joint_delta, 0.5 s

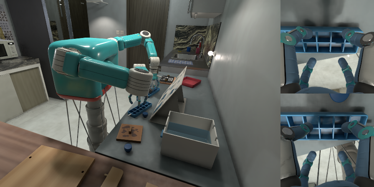R joints 80 24 -81 113 -102 85 89, 311 -17 69, 0 0 -100, -96 -26 0, 67, tips 0 -40 123, 40 0 123, 0 40 124, -40 0 123. L joints 91 67 -107 121 -92 60 1, 377 263 65, -1 0 -100, 35 -94 0, 67, tips 0 40 123, 41 0 123, 0 -40 123, -40 0 123. Torso joints 453. Base. Camera 429 -811 504, -12 90 -42, 99 15 4

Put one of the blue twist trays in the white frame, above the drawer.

R466484463475453473493501t500500500i500500500m500500500r500500500 L452470488457454470491501t500500500i500500500m500500500r500500500 B500500500
